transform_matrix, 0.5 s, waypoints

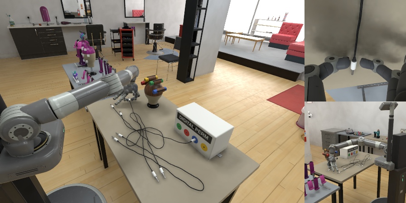R 603 519 20, -6 19 -98, -100 0 6, 19, tips 0 -22 157, 30 119 162, 0 20 159, -30 122 159. Camera 346 -621 724, 32 79 -52, 93 -36 3
matrix: -0.013 -0.998 -0.057 0.603 -0.982 0.002 0.189 0.519 -0.189 0.058 -0.980 0.020; gripper: 0.019; thumb: 0.000 -0.022 0.157; index: 0.030 0.119 0.162; middle: 0.000 0.020 0.159; ring: -0.030 0.122 0.159

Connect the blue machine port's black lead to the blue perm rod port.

matrix: -0.013 -0.998 -0.055 0.604 -0.982 0.002 0.191 0.518 -0.190 0.057 -0.980 0.001; thumb: 0.000 -0.023 0.158; index: 0.030 0.124 0.156; middle: 0.000 0.020 0.160; ring: -0.030 0.126 0.155
